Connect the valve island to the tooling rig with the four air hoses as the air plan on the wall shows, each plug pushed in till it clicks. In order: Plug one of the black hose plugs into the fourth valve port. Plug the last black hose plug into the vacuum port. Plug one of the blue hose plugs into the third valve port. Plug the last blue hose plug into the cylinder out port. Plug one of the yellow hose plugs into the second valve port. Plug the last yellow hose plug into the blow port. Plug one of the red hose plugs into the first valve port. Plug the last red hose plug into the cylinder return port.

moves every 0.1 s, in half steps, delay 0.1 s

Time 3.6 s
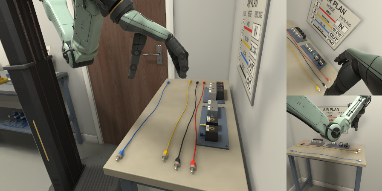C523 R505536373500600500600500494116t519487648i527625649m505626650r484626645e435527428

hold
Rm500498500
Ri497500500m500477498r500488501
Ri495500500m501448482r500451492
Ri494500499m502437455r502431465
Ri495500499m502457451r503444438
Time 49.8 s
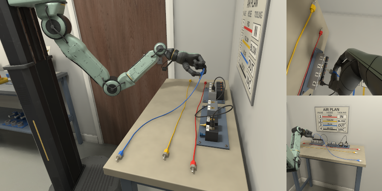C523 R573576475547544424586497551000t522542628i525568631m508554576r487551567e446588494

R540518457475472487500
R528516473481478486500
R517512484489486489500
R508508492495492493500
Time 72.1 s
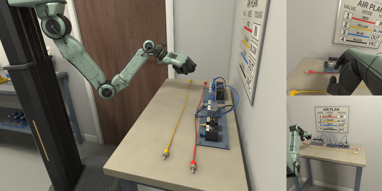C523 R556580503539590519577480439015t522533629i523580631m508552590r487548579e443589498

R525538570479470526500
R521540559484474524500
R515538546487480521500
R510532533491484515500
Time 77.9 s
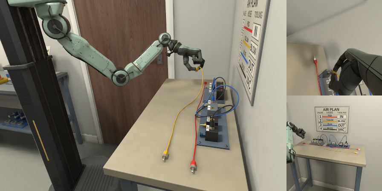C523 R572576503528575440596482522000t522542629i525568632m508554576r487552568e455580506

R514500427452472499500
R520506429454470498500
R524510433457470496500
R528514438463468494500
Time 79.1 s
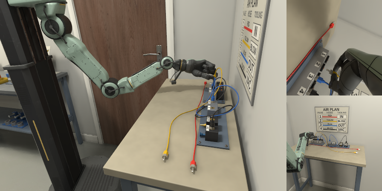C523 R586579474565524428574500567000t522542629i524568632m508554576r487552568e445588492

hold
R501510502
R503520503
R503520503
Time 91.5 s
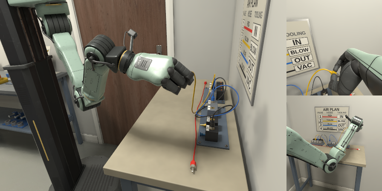C523 R528546375574562526546482413000t523542629i526568631m508553580r487550571e432578436

R545500529528540479500
R546502531525542481500t501515492i501484490m500500499r500501499
R547504534520544481500
R547508534515544479500t502516491i502483489m500501498r500501499
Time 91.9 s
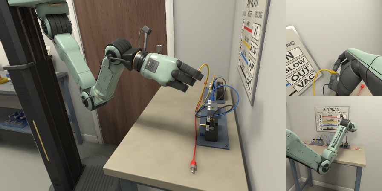C523 R539546381588546511515495401000t523542629i527568631m508553579r487551570e436583448

R546512532509540481500
R546516531504538483500t502517491i502482489r500500499
R543520530502536484500
R540532529499532483500t502519490i504482488m500500499r500500499
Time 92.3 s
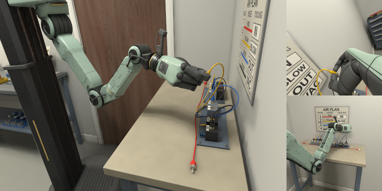C523 R549549387593533487486500401000t523542629i526567631m508554578r487551569e440586461

R537540526496528480500
R534548523494526481500t502520489i504481487r500501499
R528566521493522483500
R523584518495520487500
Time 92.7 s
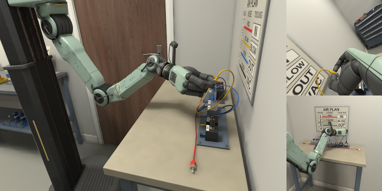C523 R556559391593519468467500406000t523542629i524567631m508554577r487552568e441588469

R514588513498514490500
R506580508498508494500
R499566503498504496500
R498548501
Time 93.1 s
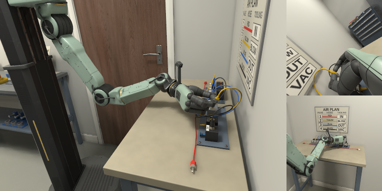C523 R558576393591514460460500408000t523542629i524567631m508554577r487552568e439590473

R498528501
Ri504480486m500500499r500500499
hold
hold
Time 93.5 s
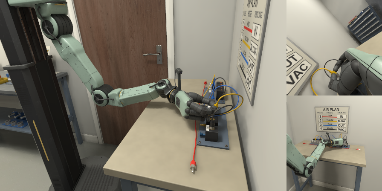C523 R558580393591514460460500408000t523542629i525567631m508554576r487552567e438591473

hold
R502512499
R501524497
R501522497
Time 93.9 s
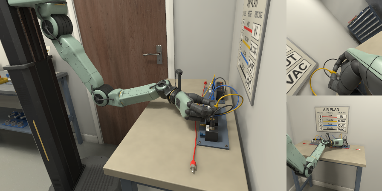C523 R558583393591514460460500408000t523542629i526567631m508554576r487552567e438591473

R500514500
R500512500
R500510500
R500506500
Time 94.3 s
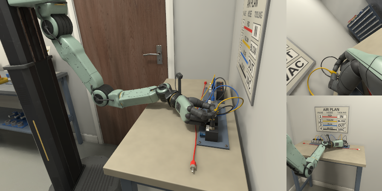C523 R558586393591514461460500408000t523542629i526567631m508554576r487552567e438591473

R498506501
R498506501
R498508501
R496508502
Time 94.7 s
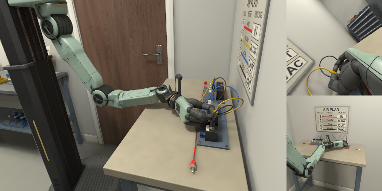C523 R558586393591513460460500408000t524542629i526567631m508554576r487552567e437591473

R494510502
hold
R496508502
hold
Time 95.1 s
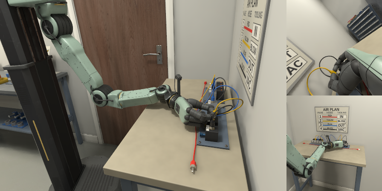C523 R557587393591513461460500408000t524542629i526567631m508554576r487552567e437591474

hold
R491512504498500505500
R487518505497500508500
R489522505497500508500
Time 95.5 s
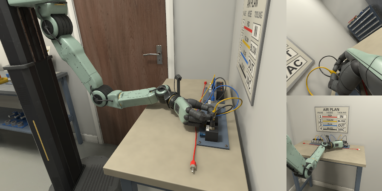C523 R556588393591515460460498408000t524542629i526567631m508554576r487552567e436592474

R493522503497498508500t501522487i503479486
R494526502
R496528502500500504500
R496530502
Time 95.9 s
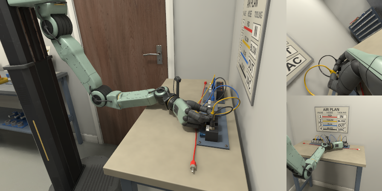C523 R556590394590516461461494408000t525542629i525568632m508554576r487552567e435592474

R496530502
R496530502
hold
hold
hold
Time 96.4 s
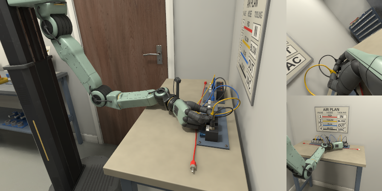C523 R556590394591516461461494408000t526542629i525568632m508554576r487552567e435592474

R496520502504502500500
R496512502506502498500
R496504502507502495500
R497496503506500493500
R497496503503500497500
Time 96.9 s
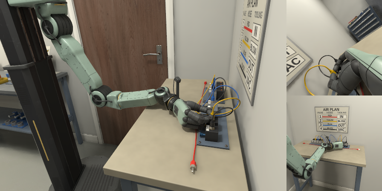C523 R556589394591515460460499408000t525542630i525568632m508554576r487552567e435592474

hold
hold
R498498501t501520489i504481488m500500501r500499501
R498502501t499509495i501493493m500499506r500498505
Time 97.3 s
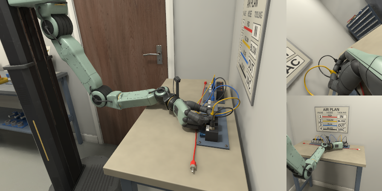C523 R556589394591514460460500408000t524542630i524568632m508554576r487552567e435592474

Rt498497499i499507497m500500507r500500508
Rt498491501i499512499m500499506r500498510
R496502502t498489502i498512500m500497506r500498509
R496500502t499491500i499506501m500498505r500498506
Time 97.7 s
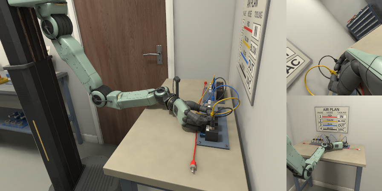C523 R555589394591514460460500408012t522534630i523579630m508552585r487549578e435592474

R487496505i500501500m500501505r500500504
R472492510501498502500t500501499
R452482514502496506500r500500499
R439474515505494511500t500503500
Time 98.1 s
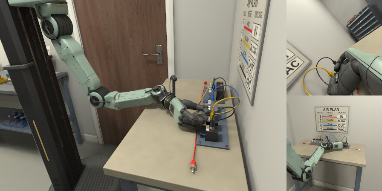C523 R549587396591517462461500408016t522532629i523580631m508552590r487548582e429595476

R442468516504488516500
R449466519506484519500
R456466525507482521500
R470466552505472522500
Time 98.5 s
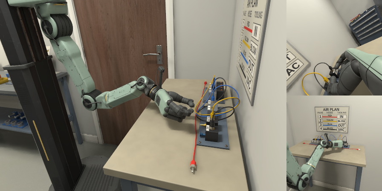C523 R537581401591531473472500404014t522533629i523580631m508552590r487548580e419599478

R485466582501462523500
R497472601497458523500
R509478609494456522500
R518482610491458519500
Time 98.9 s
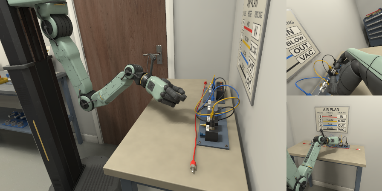C523 R536575423588547500502496400014t522533629i523580631m508552590r487548580e415600481

R523486612486458519500
R528490612483458520500
R532492612480460519500
R537496613478460520500
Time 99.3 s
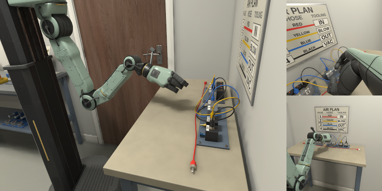C523 R541573449578561518532486406014t522533629i523580631m508552590r487548580e419599483

R541498611474460522500
R544504609473462524500
R548506608473464529500
R551510604474466531500
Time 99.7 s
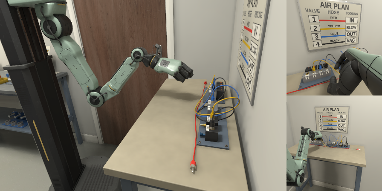C523 R549575473558578523561477424014t522533629i523580631m508552590r487548580e430596487

R553514604474466531500
R556518602471466530500
R561524598470466528500
R567532587474468526500
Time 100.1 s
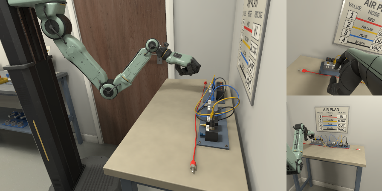C523 R561580496533593515583479448014t522533629i523580631m508552590r487548580e447587494

R571536574478472525500
R568540554485478521500
R563542530493484518500
R550538511497490512500
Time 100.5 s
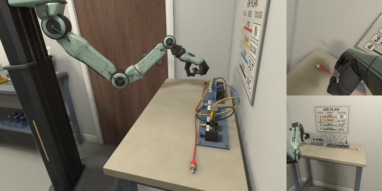C523 R574589508513599507593490466014t522533629i523580631m508552590r487548580e461575500

R538530497500496506500
R521518493502500504500
R508506494
hold
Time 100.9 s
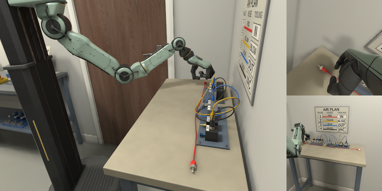C523 R580593508509599507594494468014t522533629i523580631m508552590r487548580e466571499

hold
R507504506502502499500
R513508514503504501500
R519510520501504502500
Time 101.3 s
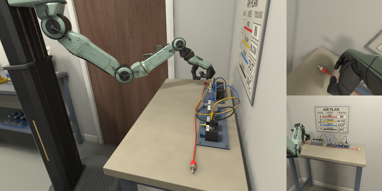C523 R581594509509599508594495466014t522533629i523580631m508552590r487548580e467570500

R523514523502504504500
R524518525502506506500
R520524522502506506500
R513526514502502504500
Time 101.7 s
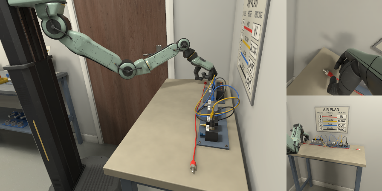C523 R586599514505599509593499462014t522533629i523580631m508552590r487548580e471564503

R504526505
R500522500
R499518498
hold
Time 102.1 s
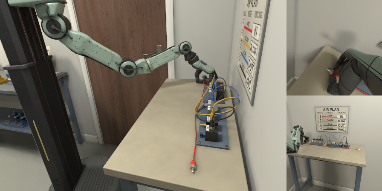C523 R586604515504599510593500463014t522533629i523580631m508552590r487548580e471564503

R500502500
hold
Rt501499500
Ri500498500
R500504500t500503500i500495500
R499506498t500504500
Rt500504500i501495500
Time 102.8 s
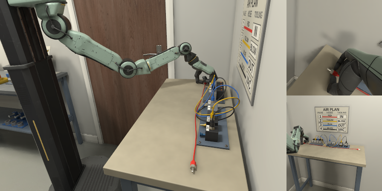C523 R587604515504599510593500463011t522535629i523577630m508552590r487548580e471565503

R500506500i501495500
Rt500502500
Ri500496500
Rt500502501i500496501
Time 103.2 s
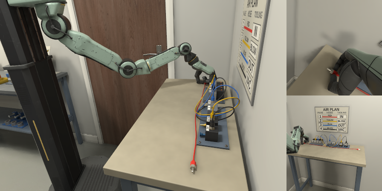C523 R586604515505599510593499463005t522538628i524571630m508552590r487548580e471565503

Rt500498500i499500500
Rt500501499i500499499m500500499r500500498
Rt500503498i500497498m500499496r500500496
Rt501504498i501496498
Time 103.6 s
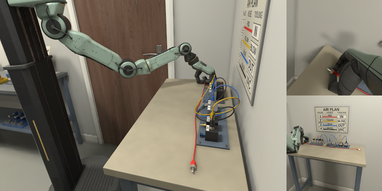C523 R587604515504599510593499463004t522539627i524570630m508552588r487548578e471565503

Rm500500496r500500496
R498502501t501505499i501495499m500500496r500500496
R498498501t500505499m500500496
R500492500m500500496r500500497
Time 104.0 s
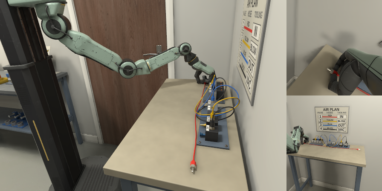C523 R586604515504599510593500463002t523539628i525569630m508552583r487548573e471565503

R500488500t500506499i500495498m500500496r500501497
R500482500
R500478500t501506498i501494497m500501497r500501497
R500476500
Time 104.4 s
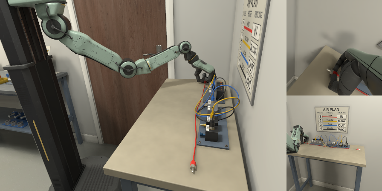C523 R586601515504599510593500463002t522540628i524569630m508552578r487549570e471564503

R500480500
R500488500i501494498m500501498r499502499
hold
hold
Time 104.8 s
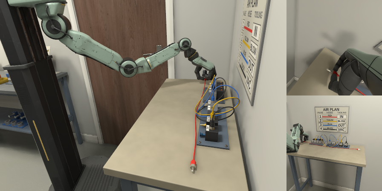C523 R586598515504599510593500463002t522540628i524569631m508554576r486551568e472563503

hold
R500484496491496499500t501511495i502490494m500500502r500500501
R501468493481490497500t502518491i503484490
R498458490474484496500t503520489i504482488m500500501
